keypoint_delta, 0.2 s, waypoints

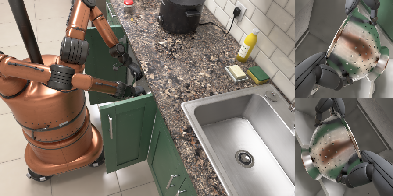R 47 1052 882, 19 97 12, 78 -22 58, 0, tips 6 28 104, 17 35 102, 4 39 104, -10 45 102. L 34 1053 1019, 17 99 -4, -93 17 32, 0, tips 8 -27 105, 17 -35 102, 5 -39 103, -10 -47 102. Camera 1735, 7 77 64, 100 -9 0

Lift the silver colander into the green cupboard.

R510512506506500501512496506t509531486i499488492m501490494r500497499 L510509510507500503507499503t508468485i499513492m499508495r500504498
